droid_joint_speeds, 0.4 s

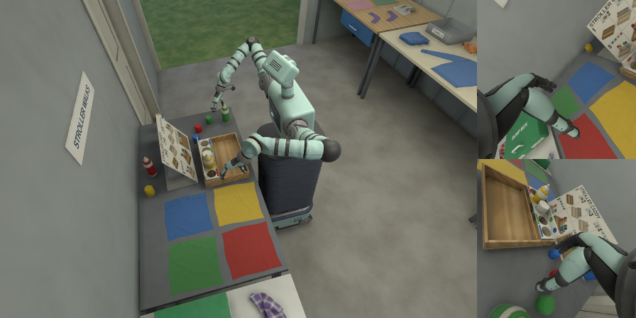R joints 36 113 -46 131 112 -32 0, 371 -321 206, 0 0 -100, 78 62 0, 73, tips 13 -3 104, 18 82 105, 4 82 106. L joints 29 125 -9 117 128 -66 49, 413 380 397, 0 0 -100, -100 0 0, 81, tips 13 10 103, 18 -89 104, 3 -90 105. Torso joints 271. Base. Camera 497 1088 1356, -10 -63 -77, -97 24 -7

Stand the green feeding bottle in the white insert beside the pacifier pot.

[0.32, 0.45, -0.81, -0.11, 1.38, 0.20, -1.84, 0.10, 0.000, 0.000, 0.000, 0.000, 0.000, 0.000, 0.000, 0.000, 0.000, 0.00, 0.00, 0.00, 0.00, 0.00, 0.00, 0.00, 0.00, 0.000, 0.000, 0.000, 0.000, 0.000, 0.000, 0.000, 0.000, 0.000, 0.000, 0.000, 0.000, 0.000]
